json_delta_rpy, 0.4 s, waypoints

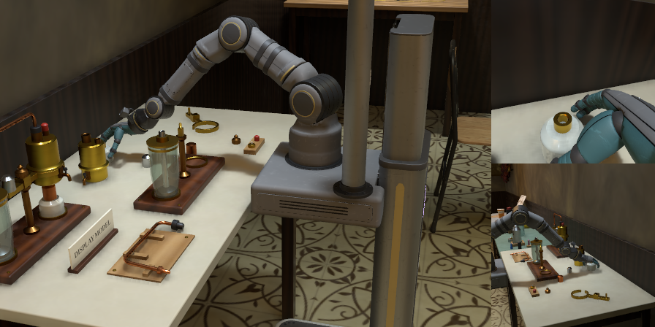R 675 -34 31, 44 50 -75, 75 -67 0, 78, tips 13 -6 104, 20 84 105, 6 84 105. Base. Camera -231 1491 733, 28 -87 -40, -96 -29 -3

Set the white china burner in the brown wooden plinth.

{"arm": {"position": {"x": 3.2, "y": 3.8, "z": -5.1}, "rotation": {"roll": 0.0, "pitch": 0.0, "yaw": 0.1}, "grip": 0.94, "thumb": {"thumb_x": 0.0, "thumb_y": 3.5, "thumb_z": 0.0}, "index": {"index_x": 0.0, "index_y": -3.5, "index_z": 0.0}, "middle": {"middle_x": -0.5, "middle_y": -2.9, "middle_z": 0.0}}, "base": {"forward": -0.1, "left": -0.1, "turn_left": 0.0}}
